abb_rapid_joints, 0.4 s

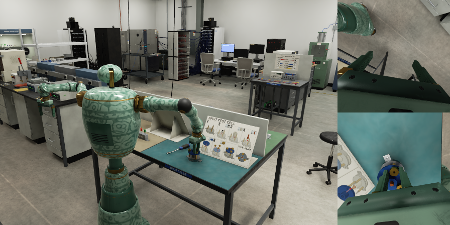R joints 62 113 -103 110 -108 56 -78, 162 -581 981, 0 -1 -100, -87 49 0, 28. L joints 98 35 80 118 44 116 -12, 30 598 1187, 0 0 -100, 0 100 0, 110. Torso joints 462. Base. Camera -1509 -915 1839, 90 29 -31, 31 -95 -1
T_ROB_R: MoveAbsJ [62.1,112.7,-102.8,110.1,-108.3,55.6,-77.9], vmax, fine, tool0;
T_ROB_R: g_MoveTo 28.4;
T_ROB_L: MoveAbsJ [97.5,35.0,79.7,117.9,44.2,116.1,-12.2], vmax, fine, tool0;
T_ROB_L: g_MoveTo 110.0;
Set_torso [461.8];
Set_base [0.0,0.0,0.0];

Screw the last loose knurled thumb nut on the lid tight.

T_ROB_R: MoveAbsJ [62.0,112.7,-102.7,110.1,-108.3,55.7,-78.4], vmax, fine, tool0;
T_ROB_R: g_MoveTo 15.4;
